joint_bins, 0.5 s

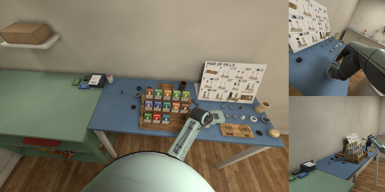R joints 33 10 107 -26 -74 50, 545 -381 88, 28 -14 -95, 14 -97 19, 26, tips 20 25 149, 20 88 150, 8 53 89, -13 48 79. Torso joints 693. Base. Head 5 50. Camera 107 6 808, 64 5 -77, 8 -100 0

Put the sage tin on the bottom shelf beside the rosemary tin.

128 125 119 126 138 133 39 128 129 128 129 126 128 128 128 129 128 128 129 128 128 128 128 128 128
